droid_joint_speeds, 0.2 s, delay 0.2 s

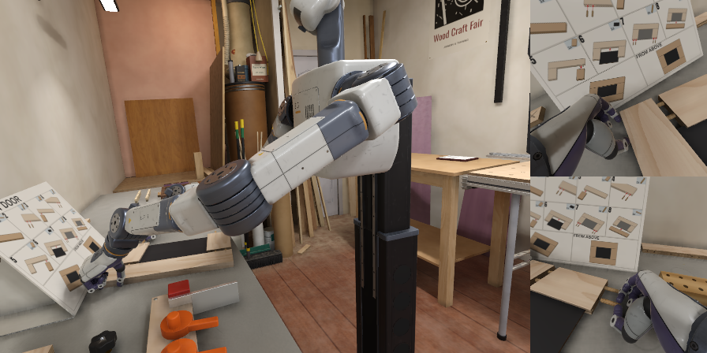R joints 22 32 -7 67 71 -47 -7, 647 -340 4, 16 54 -82, 99 -9 13, 0, tips 17 36 106, 19 54 108, 6 44 65, -10 42 57, -21 41 52. L joints 64 9 -87 58 46 -39 66, 684 -55 15, -2 -34 -94, -100 8 0, 19, tips 15 -23 124, 15 -70 125, 6 -43 74, -10 -40 66, -22 -39 60. Torso joints 786. Base. Camera 432 679 386, -25 -95 -18, -96 27 -8

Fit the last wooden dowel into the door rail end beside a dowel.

[0.00, -0.01, -0.02, 0.02, -0.04, 0.01, 0.04, 1.00, 0.000, 0.000, 0.000, 0.000, 0.000, 0.000, 0.000, 0.000, 0.000, 0.000, 0.000, 0.000, 0.000, 0.000, 0.000, 0.00, -0.02, 0.00, -0.01, -0.01, 0.00, 0.01, 0.80, 0.000, 0.000, 0.000, 0.000, 0.000, 0.000, 0.000, 0.000, 0.000, 0.000, 0.000, 0.000, 0.000, 0.000, 0.000, 0.000, 0.000, 0.000, 0.00]
